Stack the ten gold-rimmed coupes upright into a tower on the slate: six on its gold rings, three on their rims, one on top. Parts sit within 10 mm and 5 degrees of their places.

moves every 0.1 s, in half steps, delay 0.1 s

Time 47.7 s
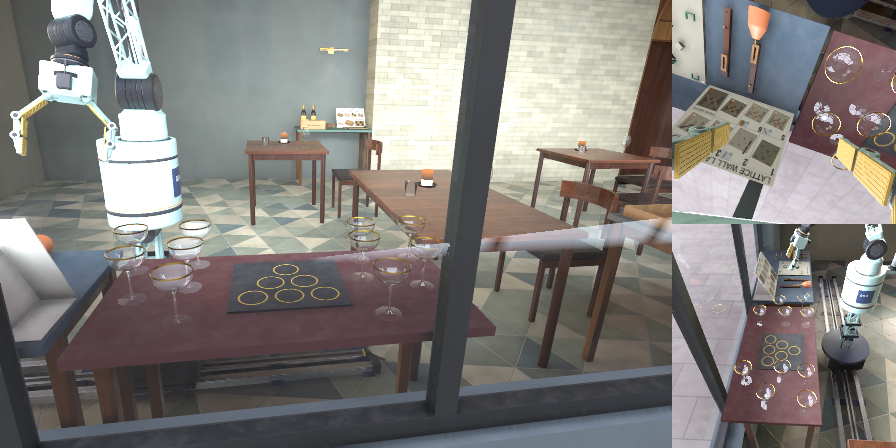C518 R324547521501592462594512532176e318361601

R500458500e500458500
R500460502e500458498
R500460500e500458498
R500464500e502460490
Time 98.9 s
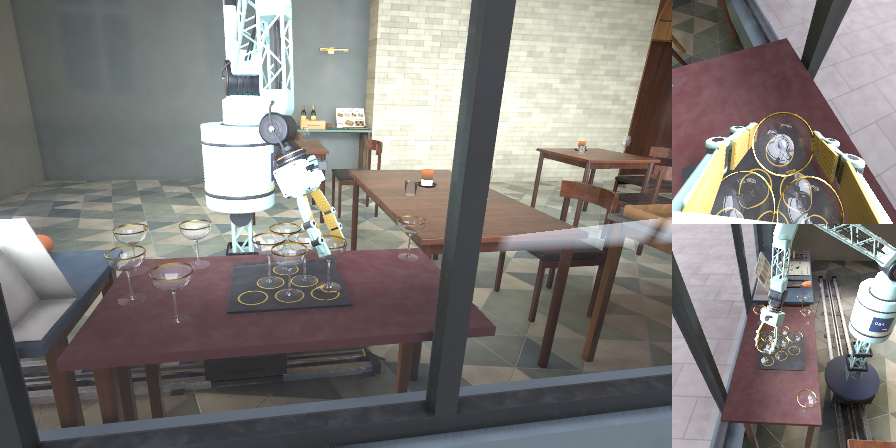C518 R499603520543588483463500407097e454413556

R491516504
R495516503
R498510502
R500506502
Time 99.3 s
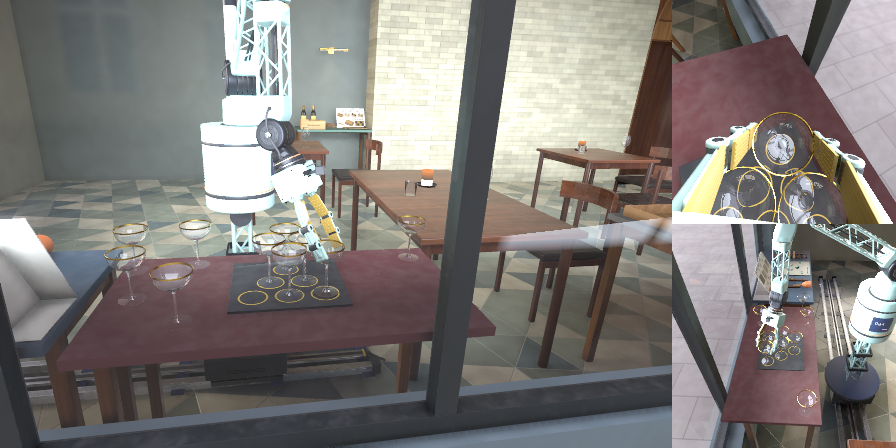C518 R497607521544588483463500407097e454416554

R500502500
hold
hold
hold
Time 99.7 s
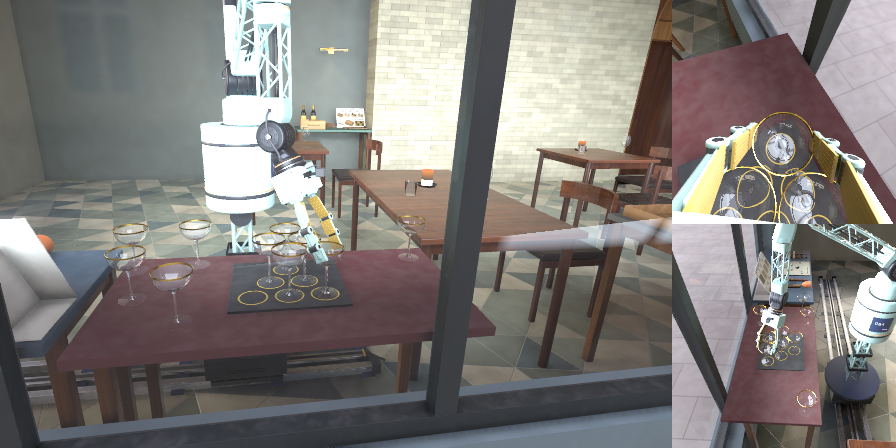C518 R497607521543588483463500407097e454416554

R500500500500500500532
hold
hold
hold
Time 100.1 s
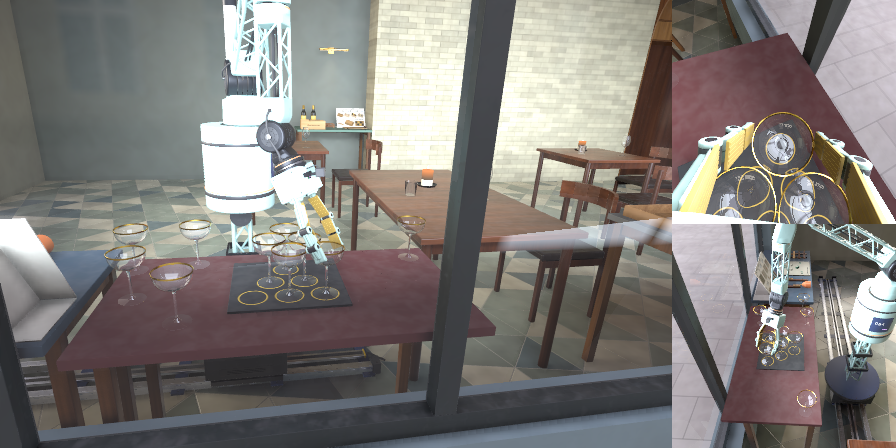C518 R497607521543588483463500407123e454416554

hold
hold
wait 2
R498486500500502500500
R494468499500506500500
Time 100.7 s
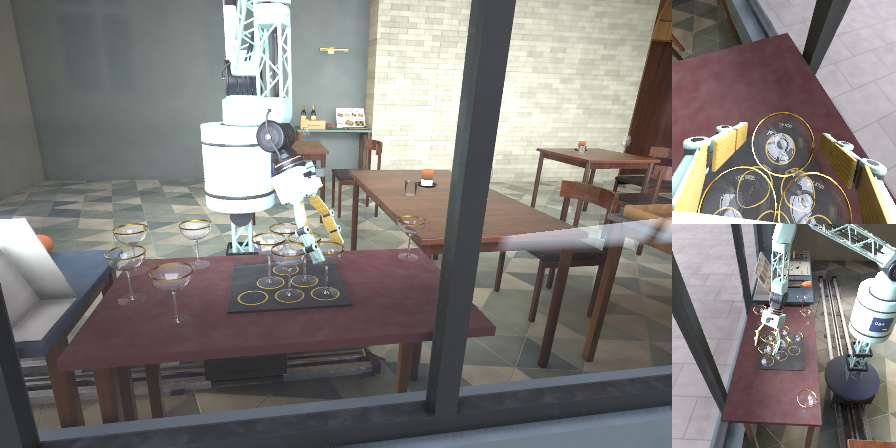C518 R497607521543588482463500407130e454416554

R477444493500512500500
R458432484500518500500
R431436470500524500500
R410452463502530500500
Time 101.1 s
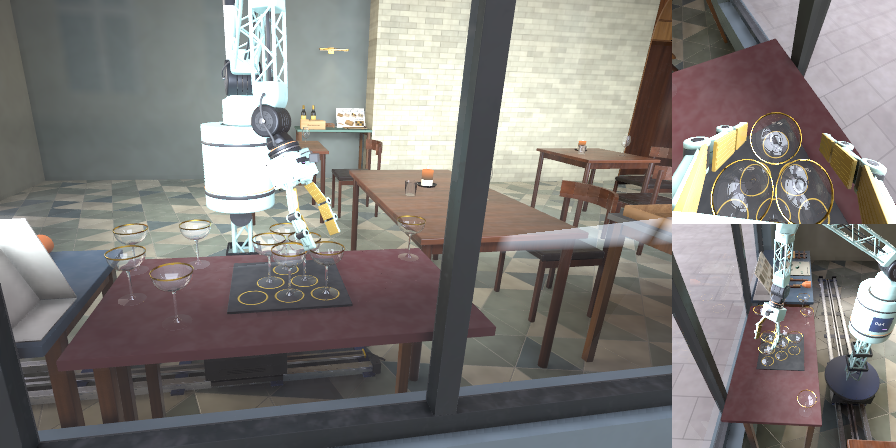C518 R491596518542588478454500411130e450407558

R397472456502536500500
R393482457502540502500
R392488459500540502500
R395490457500540502500
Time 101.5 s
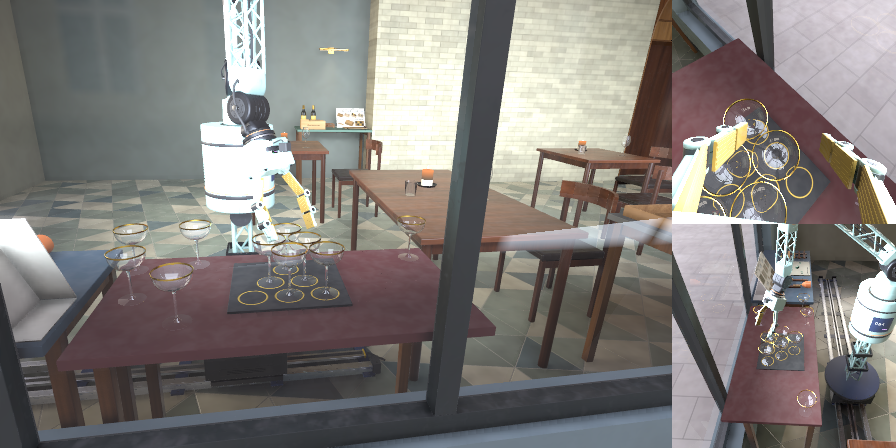C518 R468590509534588468431501428130e434399559

R397492456499540504500
R399490456499542504500
R399490458499542504500
R395490457499542504500
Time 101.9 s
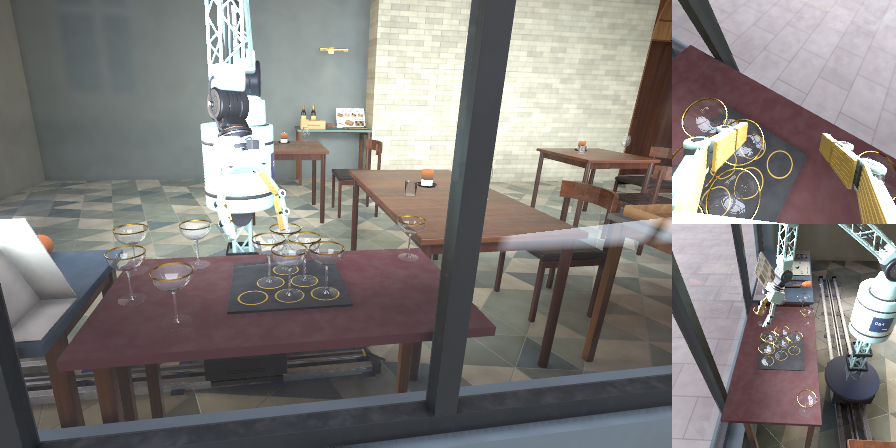C518 R449588502526588461415502447130e425398559

R393492457501540504500
R393492455501540504500
R392492453499540504500
R391494455499540506500
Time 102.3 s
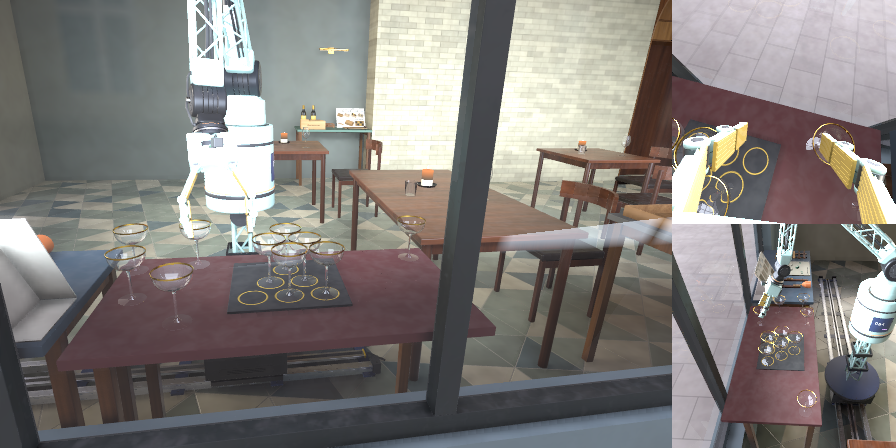C518 R425586492513589456403502476130e413396559

R395504457499536506500
R405516460499532504500
R427534469499524504500
R452542479499518504500
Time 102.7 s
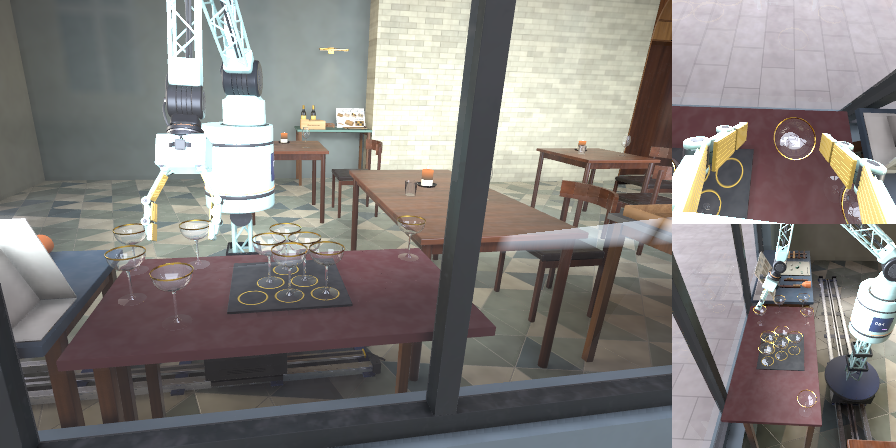C518 R406589485503589455400502497130e404400556

R478540491
R493528496497506503500
R498514500
hold
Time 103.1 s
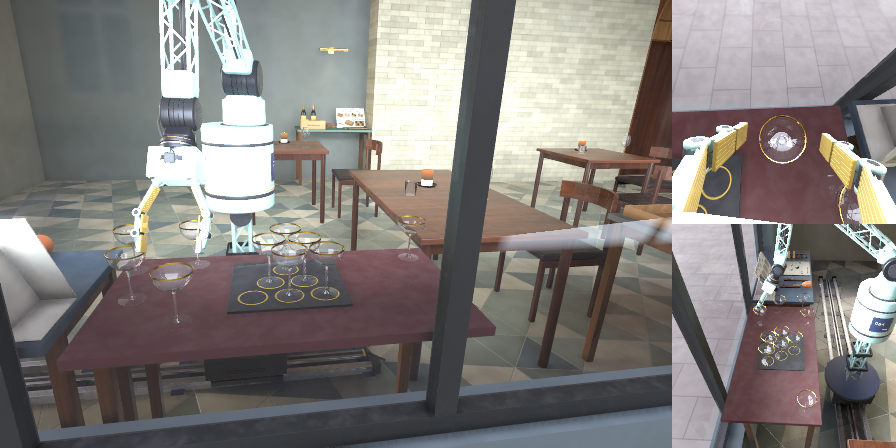C518 R403595484500589455400501502130e403405553

hold
R501512496
R502526492
R500544490
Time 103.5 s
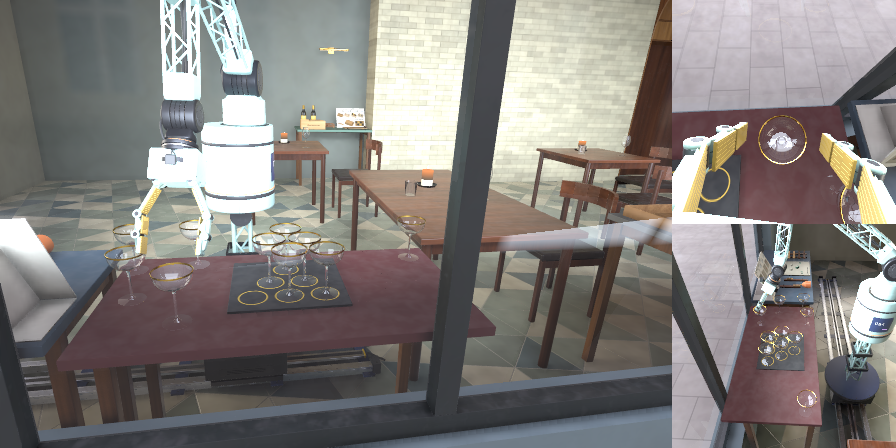C518 R403596483499589455400500502130e404406552

R501554488
R501552488
R500542490
R499526496
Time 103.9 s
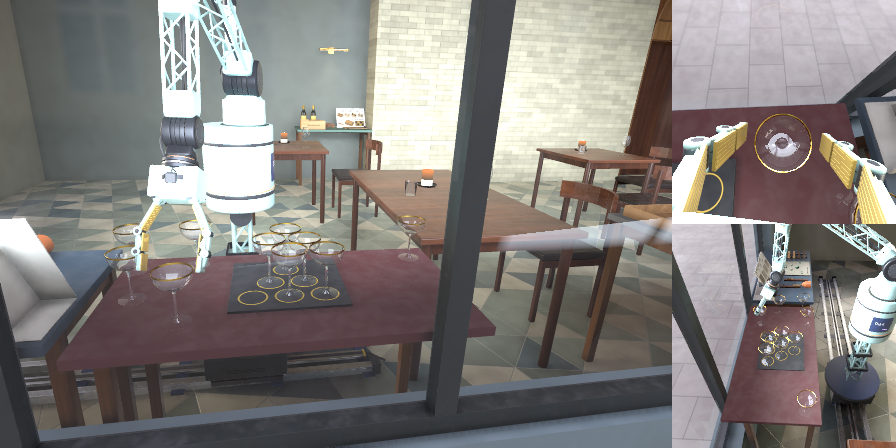C518 R403607480499589455400500502130e404417546

R499516496
hold
R500502500
hold
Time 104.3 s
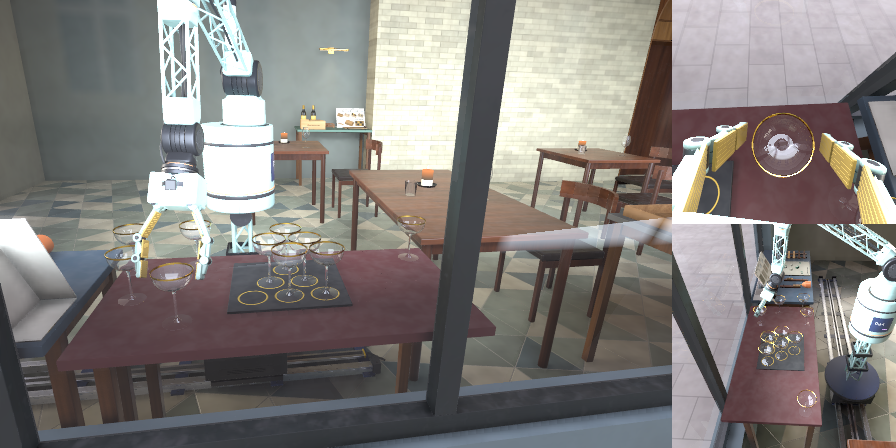C518 R403609480499589454400500502130e404419544

hold
R500502500500500500460
R500500500500500500460
R500500500500500500460
R500500500500500500466
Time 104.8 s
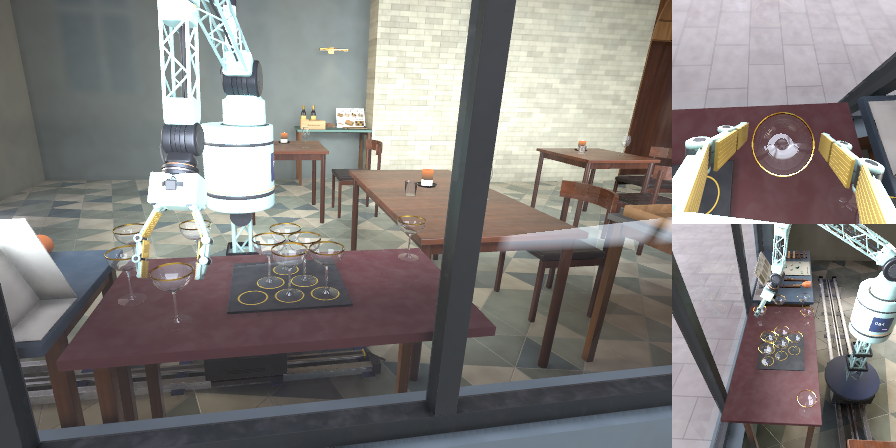C518 R403609480499589454400500502114e404419544

hold
hold
hold
hold
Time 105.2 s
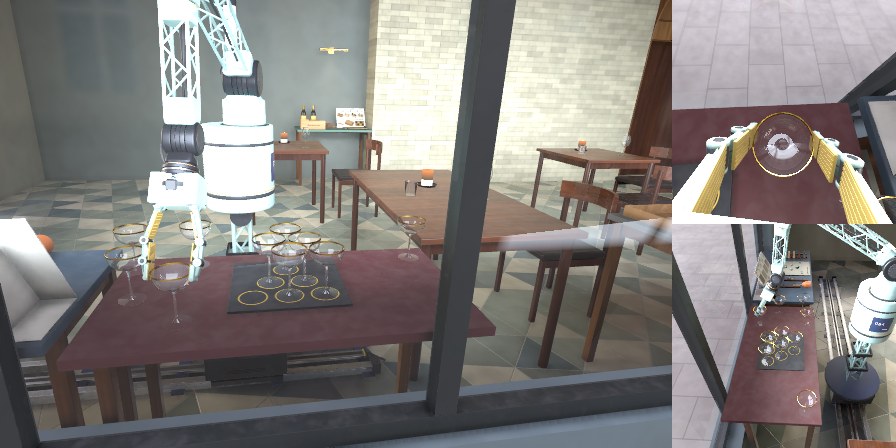C518 R403609480499589454400500502096e404419544

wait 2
R500490500500502500500
R502478500500506500500
R509460506500514500500
R520448513500522500500
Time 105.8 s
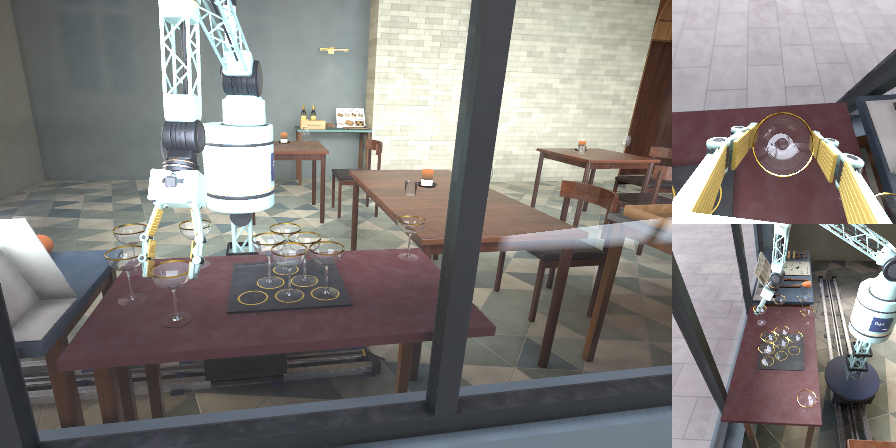C518 R403607480498589454400500505096e405417545

R539454527502528502500
R553468537502532502500
R562484543502536502500
R562492545502538502500
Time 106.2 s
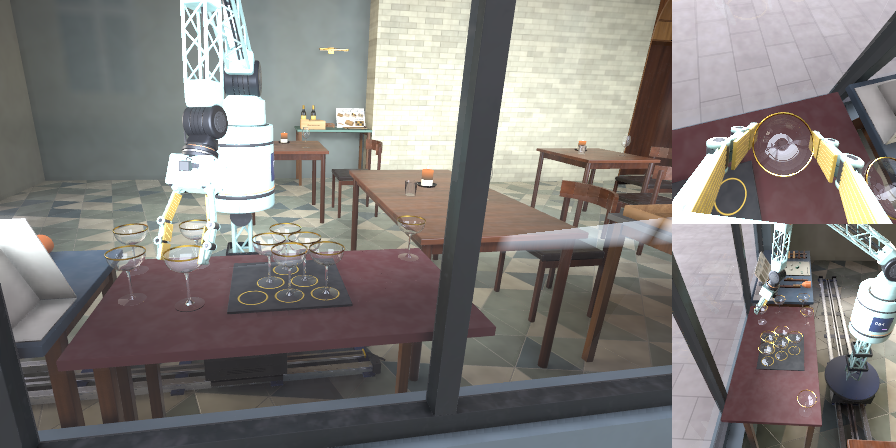C518 R411599486490589456403501525096e415409550

R562494545502538502500
R562496543502538502500
R562498545502538502500
R561502547502538502500
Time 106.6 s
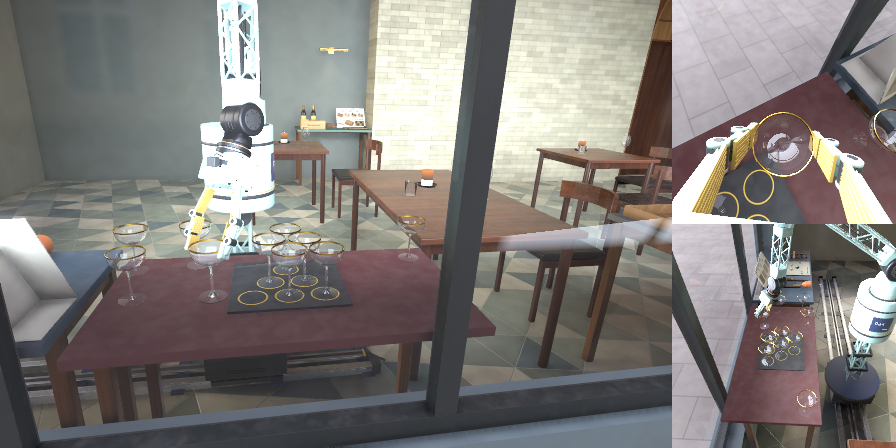C518 R424597494478589460413501550096e434407554

R564508552502536502500
R564514554502534500500
R557518548500526500500
R546516539500518500500
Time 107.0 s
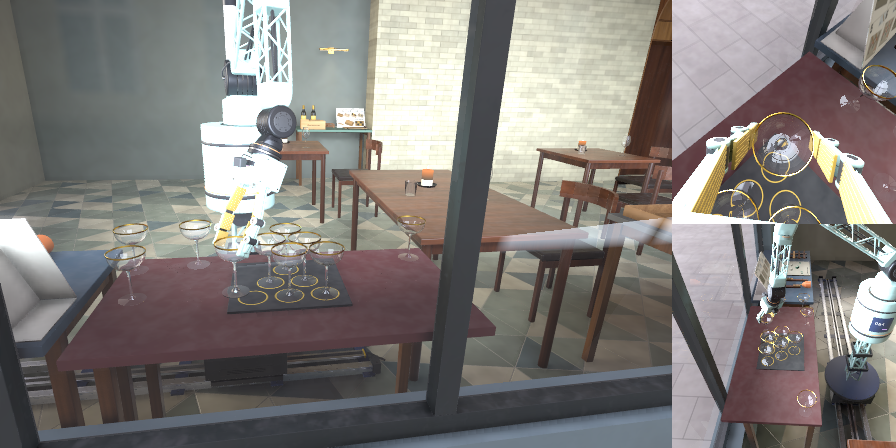C518 R438600506468589467429500571096e456410558

R531512528502510500500
R519508517
R508506508502502498500
hold
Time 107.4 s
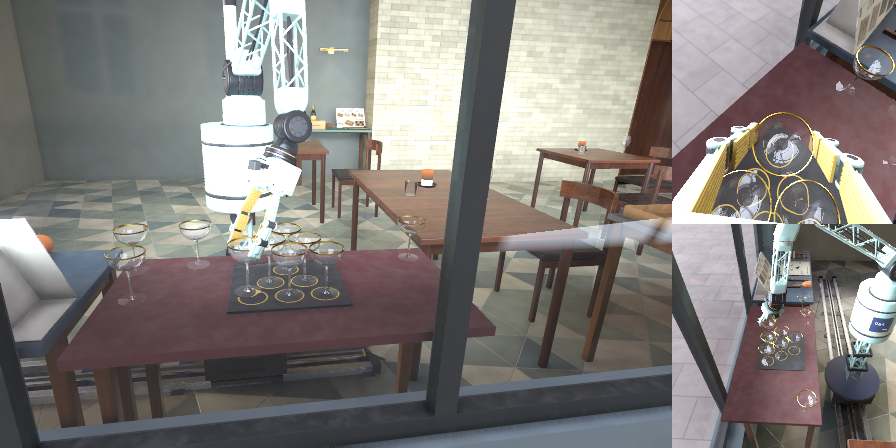C518 R442602509466589469433499574096e461411560

R500498500500500498500
hold
R500500500
R502504502
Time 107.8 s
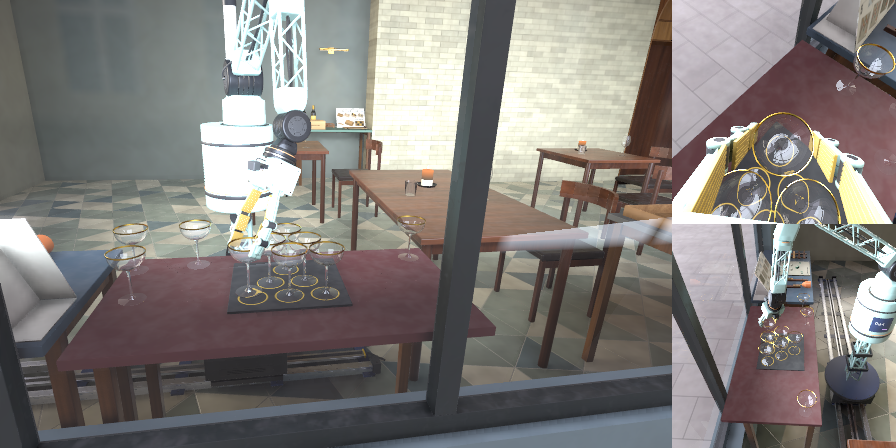C518 R442602510466589470433500574096e461411559

R505510505
R507516506
R508518508
R507518506
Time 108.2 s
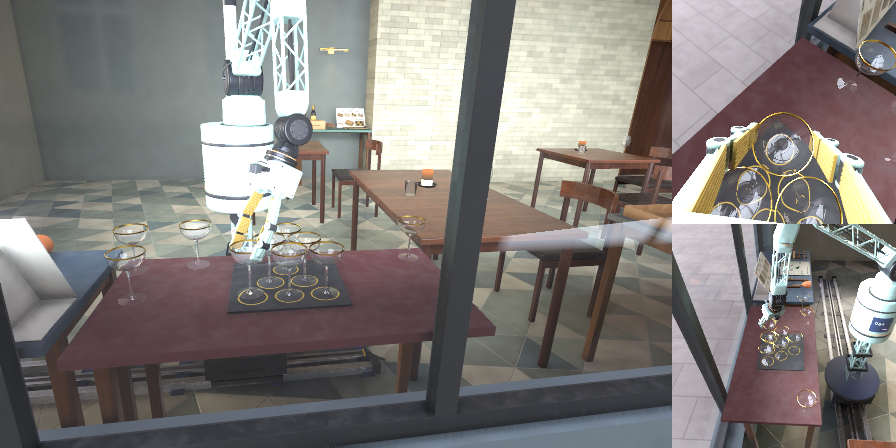C518 R444605511466589470433500574096e463414559

R503516505
R502512502
R500506500
hold
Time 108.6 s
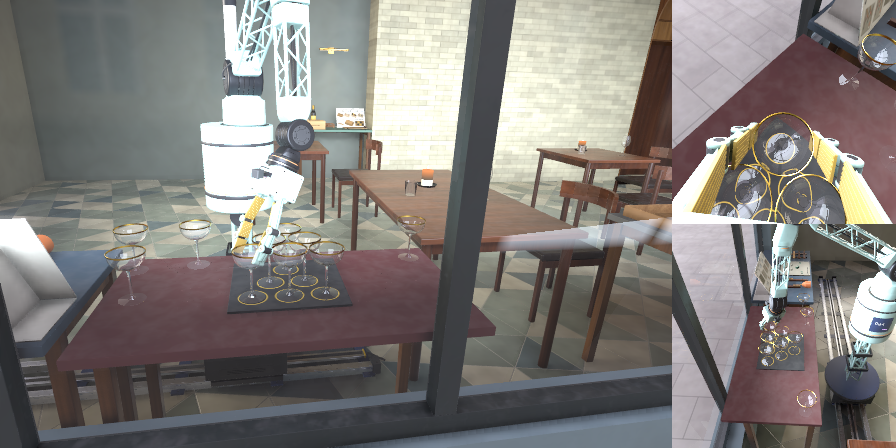C518 R444607511466589470433500574096e464416558

R500500500
hold
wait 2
R500500500500500500534
hold
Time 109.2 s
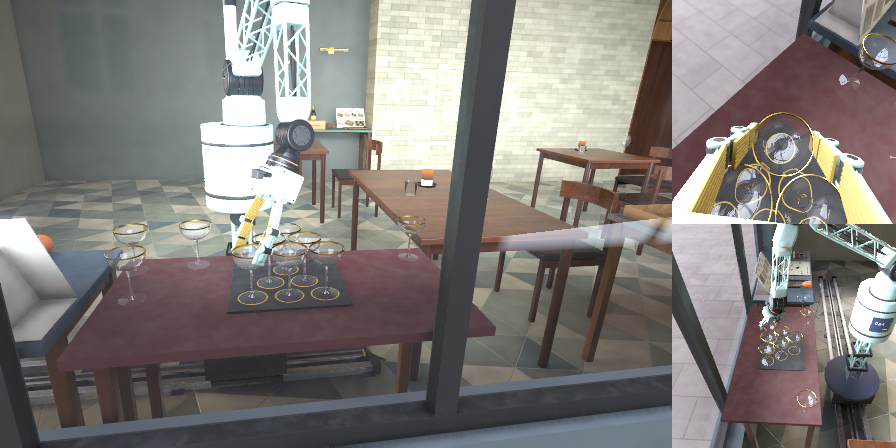C518 R444607511466589470433500574096e464416558

hold
hold
hold
hold
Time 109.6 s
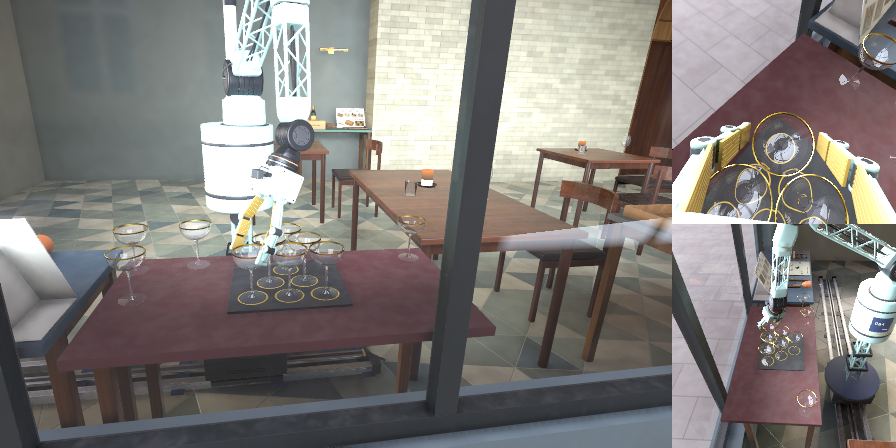C518 R444607511466589470433500574127e464416558

hold
hold
R498488500500498500500
R496470501500496500500
R484446500500492500500
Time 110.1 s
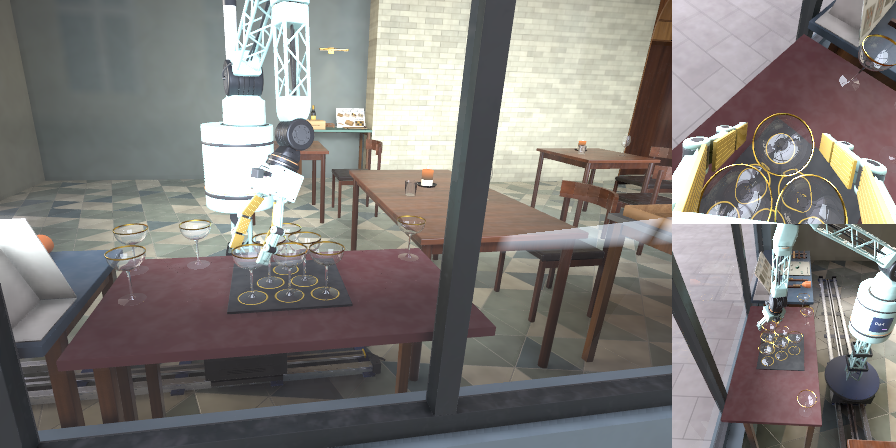C518 R444606511467589469432500574130e463416558

R467434499500488500500
R439436498500486500500
R414448499502484500500
R398468499502482500500
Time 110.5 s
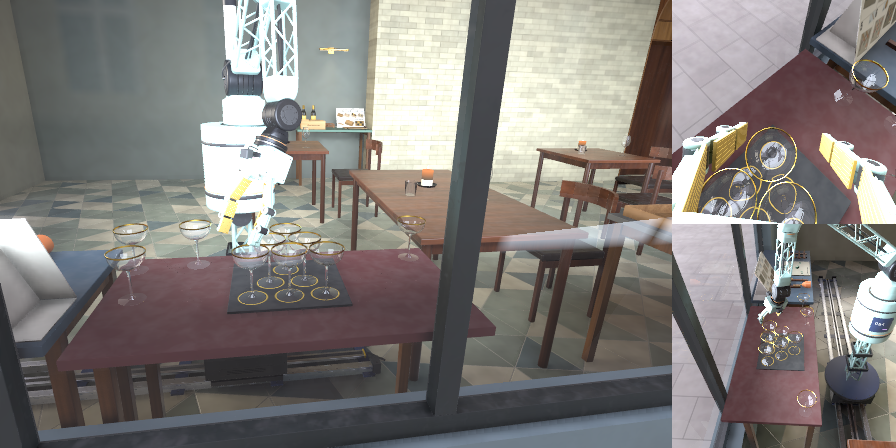C518 R433592511470589466425500566130e450401562

R391480500502480500500
R389486499500480500500
R389488499500478500500
R389490499500478500500
